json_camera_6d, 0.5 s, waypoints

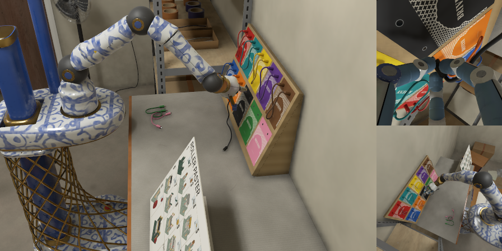R 205 -151 1582, 47 2 88, -87 -15 46, 9, tips 0 -14 146, 7 5 146, -14 3 148. Base. Camera 963, -1 -82 -57
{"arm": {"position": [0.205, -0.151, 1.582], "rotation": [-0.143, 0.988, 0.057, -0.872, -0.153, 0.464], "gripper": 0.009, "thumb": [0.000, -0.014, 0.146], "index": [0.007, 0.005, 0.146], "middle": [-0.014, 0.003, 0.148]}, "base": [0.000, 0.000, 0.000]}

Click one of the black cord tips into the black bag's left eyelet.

{"arm": {"position": [0.215, -0.147, 1.583], "rotation": [-0.146, 0.988, 0.055, -0.870, -0.155, 0.468], "gripper": 0.000, "thumb": [0.000, -0.014, 0.146], "index": [-0.007, 0.002, 0.139], "middle": [-0.001, 0.002, 0.142]}, "base": [0.000, 0.001, 0.000]}
